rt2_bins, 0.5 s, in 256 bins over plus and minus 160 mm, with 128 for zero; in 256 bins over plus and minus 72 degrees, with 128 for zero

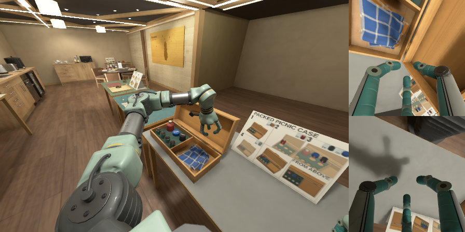R 463 -118 968, -1 0 -100, 16 99 0, 48, tips 0 -32 147, 28 16 147, -28 16 147. L 554 371 1021, 33 -3 -94, 58 80 18, 33, tips 0 25 147, 21 -12 146, -21 -12 146. Base. Head 53 29. Camera 81 74 1416, 52 69 -49, 80 -60 0

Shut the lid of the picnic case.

0 128 128 128 128 128 128 169 128 128 128 128 128 128 128 128 128 151 173 159 145 110 101 194 128 128 128 128 128 128 128 128 128 128 128 128 128 128
